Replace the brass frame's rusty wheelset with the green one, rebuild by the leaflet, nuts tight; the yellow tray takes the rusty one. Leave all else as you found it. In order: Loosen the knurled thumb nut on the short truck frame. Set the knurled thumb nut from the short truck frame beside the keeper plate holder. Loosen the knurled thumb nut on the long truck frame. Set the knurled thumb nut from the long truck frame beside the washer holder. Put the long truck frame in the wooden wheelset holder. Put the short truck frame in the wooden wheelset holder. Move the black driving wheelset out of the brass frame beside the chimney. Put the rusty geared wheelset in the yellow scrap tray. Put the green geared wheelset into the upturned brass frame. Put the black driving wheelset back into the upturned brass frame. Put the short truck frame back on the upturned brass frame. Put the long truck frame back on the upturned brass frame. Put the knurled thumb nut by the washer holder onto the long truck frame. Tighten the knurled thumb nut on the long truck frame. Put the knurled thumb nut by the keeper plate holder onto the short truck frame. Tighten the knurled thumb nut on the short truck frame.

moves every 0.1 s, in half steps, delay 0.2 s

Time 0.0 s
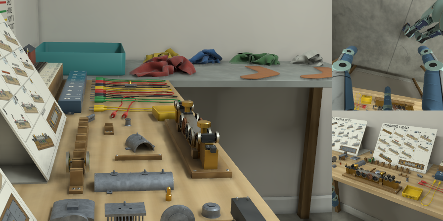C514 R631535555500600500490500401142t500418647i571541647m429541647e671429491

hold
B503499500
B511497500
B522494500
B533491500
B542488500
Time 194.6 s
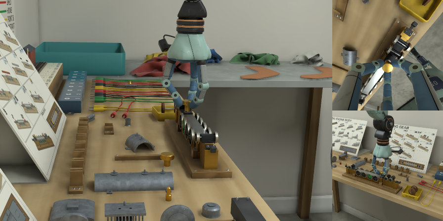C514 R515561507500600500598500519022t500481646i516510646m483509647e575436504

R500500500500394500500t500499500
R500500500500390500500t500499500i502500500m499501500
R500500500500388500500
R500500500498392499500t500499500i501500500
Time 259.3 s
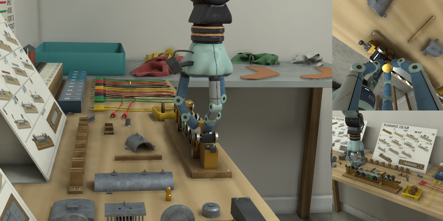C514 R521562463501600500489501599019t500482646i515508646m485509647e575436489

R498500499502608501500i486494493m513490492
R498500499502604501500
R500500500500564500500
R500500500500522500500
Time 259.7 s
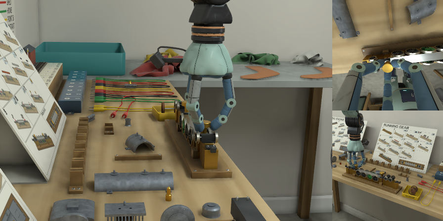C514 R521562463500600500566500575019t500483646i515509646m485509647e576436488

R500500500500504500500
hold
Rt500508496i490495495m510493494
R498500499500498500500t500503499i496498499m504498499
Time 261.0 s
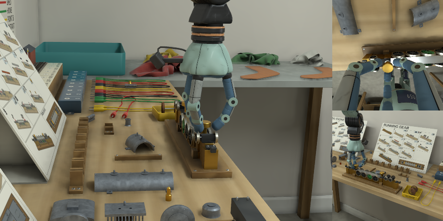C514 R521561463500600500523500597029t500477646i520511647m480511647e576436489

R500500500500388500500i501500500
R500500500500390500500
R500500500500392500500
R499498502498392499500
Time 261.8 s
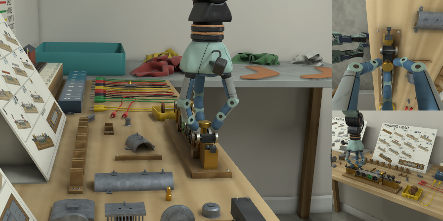C514 R521561463501600500401501514030t500477646i520511647m480511647e576436489

R500500500500390500500
R500500500500390500500
R500500500500388500500
R500500500500388500500
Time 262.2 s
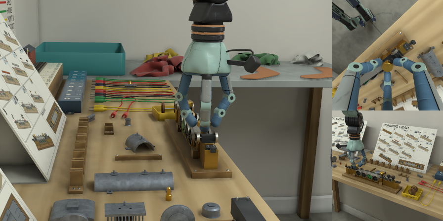C514 R521561463501600500423501436030t500477646i520511647m480511647e576436488

R500500500500390500500
R500500500500390500500
R500500500500392500500
R500500500500392500500
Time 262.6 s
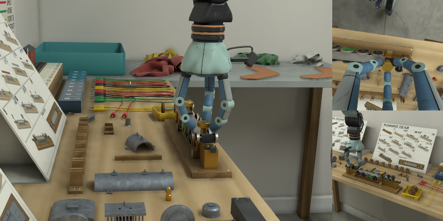C514 R521561463500600500496500400030t500477646i520511647m480511647e576436488

R500502500500392500500
R499502502500388500500
R499500502500390500500
R500500500499390502500
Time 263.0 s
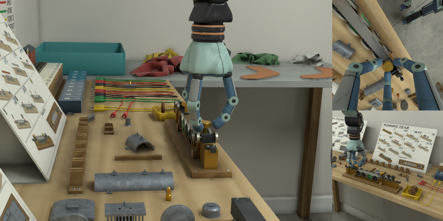C514 R521561463500600500571500429030t500477646i520511647m480511647e576436488

R500502500499392502500
R500502500500398500500
R500500500500438500500
R500500500500478500500
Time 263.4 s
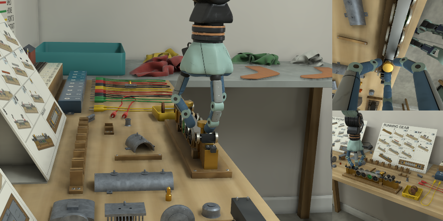C514 R521561463500600500600500505030t500477646i520511647m480511647e576436489

hold
hold
Rt500505500i496498500m506497499
R500500500500502500500
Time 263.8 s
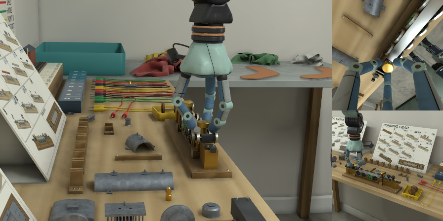C514 R521561463500600500597500523030t500477646i520511647m480511647e576436489

R500500500500504500500t500505500i496498500
R500500500500512500500t500505500i495498500m500500499
R500500500500548500500t500500499i498499500
R500500500500588500500t500503499i496498498m505497498
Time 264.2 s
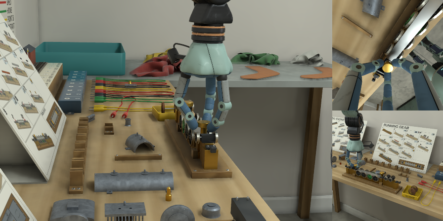C514 R521561463500600500598500519022t500482647i517510647m483510647e576436489

R500500500500606500500t500506497i492496495m510494496
R501500498500608500500t500509496i488495494m513492494
R501500498501608498500
R500500500501610498500m510493495
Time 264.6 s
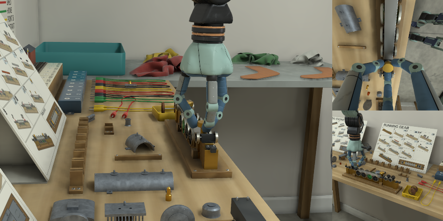C514 R521561463500600500586500450020t500483646i517508646m485510646e576436488

R500498500500608500500
R501498498500610500500
R501500498500610500500i488497494m510493495
R500498500500606500500
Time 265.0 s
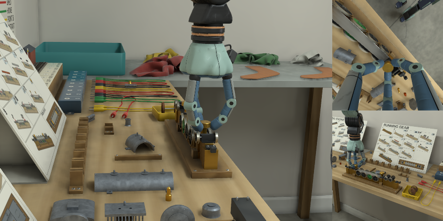C514 R521561463500600500521500402019t500482646i516508646m485509646e576436488

R500498500500608500500
R500500500500608500500
R498498499500608500500
R498498499500608500500
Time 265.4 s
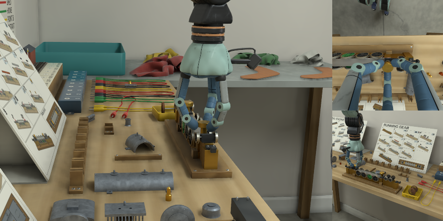C514 R521562463500600500444501417019t500482646i516508646m484509646e576436488

R498498499500608500500
R498498499500610500500
R498498499500608500500
R498498499500608500500
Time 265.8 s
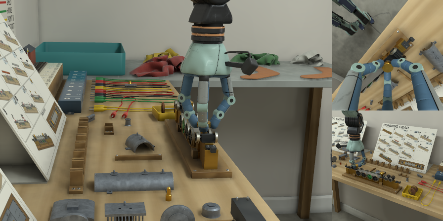C514 R521562463501600500401501485019t500482646i516508646m484509646e575436488

R498498499499610502500
R500498500499608502500
R498498499500608500500i488498495m509492495
R498498499500610500500t500507497i490499496m507492496
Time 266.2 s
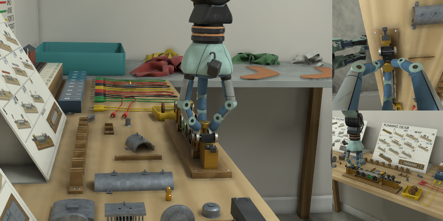C514 R521562463500600500421500561020t500482646i517508646m485510646e576436488

R500498500500610500500t500506498i491502498m505491497
R500500500500602500500m505490497
R500500500500564500500t500507497i490501497m506489496
Ri489500496m507488495
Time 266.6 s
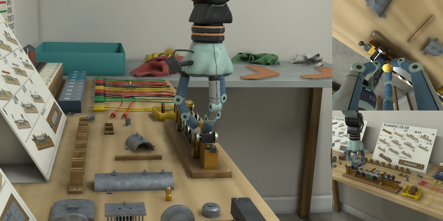C514 R521561463500600500489500599020t500482646i516508646m485511647e576436488

Rt500509496i488500495m508486494
Rm507486494
R502500501500502500500t500511495i485499494m510484492
R502500501500506500500t500517491i478495488m518479486
R501500498500516500500t500521488i474492484m522477482
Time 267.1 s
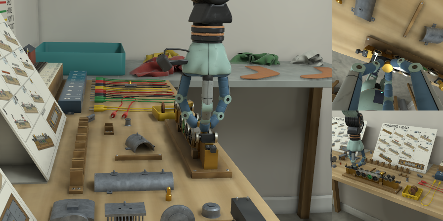C514 R521561463500600500498500600019t500482646i516507646m485511647e576436489

R501500498500542500500i474493484
R502500501500564500500i474493485m521476482
R503498499500546500500t500520489m520475482
Ri473495485
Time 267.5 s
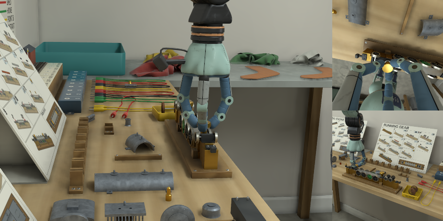C514 R521561463500600500526500597018t500483646i515506645m486512646e576436489

R501500498500504500500
Ri472496485m518473482
Rt500516492i480493489m518481486
Rt500505498i492499497m506493497
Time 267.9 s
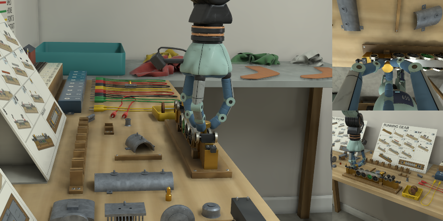C514 R521561463500600500533500594018t500483646i516506645m487512646e576436489

Rt500499500i501501500m499500500
R500498500t500497500i502502500m497501500
Rt500496500i502502500m496501500
R500500500
Rm498500500
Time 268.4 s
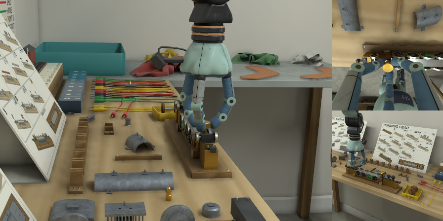C514 R521561463500600500534500594024t500480646i519507646m485514646e576436489

Ri500502500m498500500
Rt500499500i501503500m497498500
Rm497498500
Rt500498500i501502500
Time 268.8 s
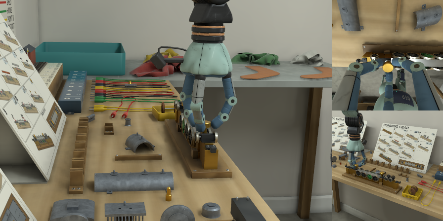C514 R521561463500600500534500594027t500478646i519509646m483514646e576436489

Rm498499500
Ri500501500
R500498500t500493500i506504500m494503500
R500486500t500482500i516510500m484509500
R500470500t500471500i526516500m474514500
R503448502t500472500i525515500m474514500
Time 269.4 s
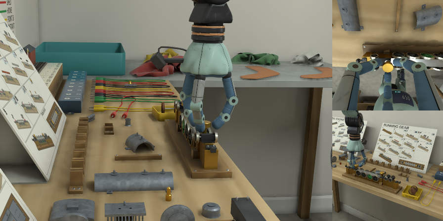C514 R521561463500600500534500594036t500473646i522512646m478513646e577436489

R506428506i517511500m482510500
R517418514i509505500
R527416522
R535422528
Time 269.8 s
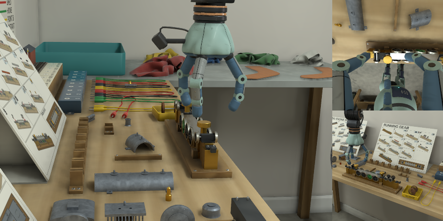C514 R522548464500600500534500594095t500444646i548528646m452528647e586430493

R536436529
R530452524
R519470515
R508486507
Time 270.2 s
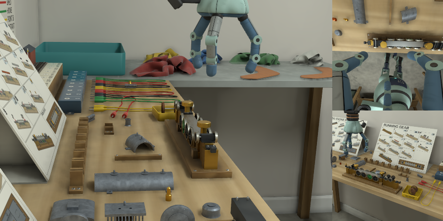C514 R529532470500600499534501594099t500442646i550529647m450529647e600426499

hold
hold
hold
hold
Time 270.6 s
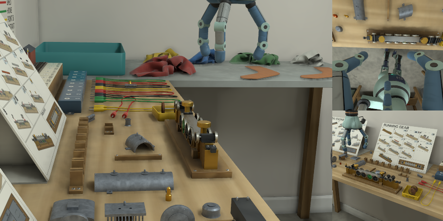C514 R531530471500600500534500594099t500442646i550529647m450529647e602425499

hold
hold
hold
hold
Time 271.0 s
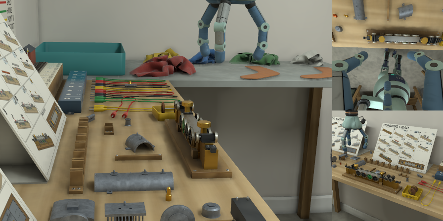C514 R531530471500600500534500594099t500442646i550529647m450529647e602425499

hold
hold
hold
hold
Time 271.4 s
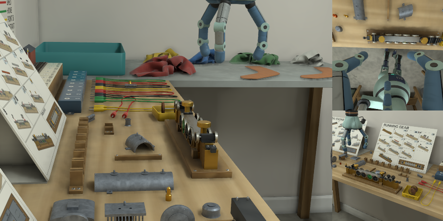C514 R531530471500600500534500594099t500442646i550529647m450529647e602425499

done
